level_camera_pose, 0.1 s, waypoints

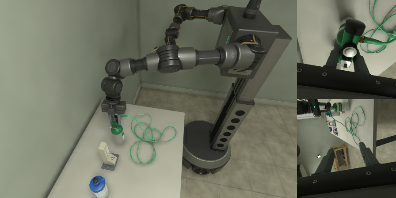R 105 622 956, -28 39 -88, -1 91 41, 60. L -162 687 529, -2 98 -21, 99 -1 -13, 32. Camera 861, 1 70 71, 100 -1 0
R526656489472539412499591541060 L459672382498598479599499487032

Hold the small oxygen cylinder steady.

R527655489471539412499591541060 L460673382498598479599499487060
